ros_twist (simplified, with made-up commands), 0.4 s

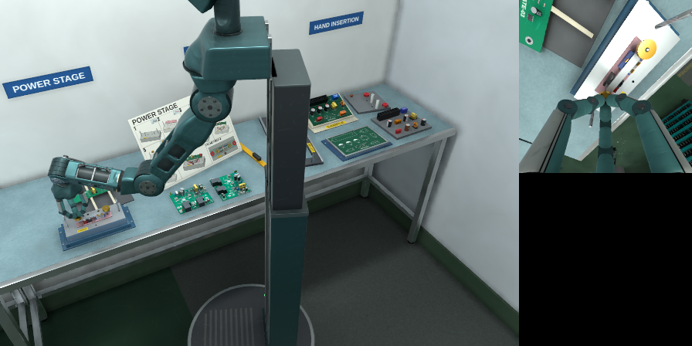R 578 -105 97, -1 0 -100, -49 87 0, 4, tips 0 -11 152, 9 5 153, -9 5 152. Base. Camera 27 1038 1145, -5 -78 -62, -100 7 -1

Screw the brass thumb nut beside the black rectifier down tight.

twist: {linear: {x: -0.004, y: 0.000, z: -0.025}, angular: {x: -0.01, y: 0.01, z: 0.17}}
gripper: {position: 0.004}
thumb: {thumb_x: 0.000, thumb_y: 0.000, thumb_z: 0.000}
index: {index_x: 0.000, index_y: 0.000, index_z: 0.000}
middle: {middle_x: 0.000, middle_y: 0.000, middle_z: 0.000}
cmd_vel: {linear: {x: 0.000, y: 0.000}, angular: {z: 0.000}}
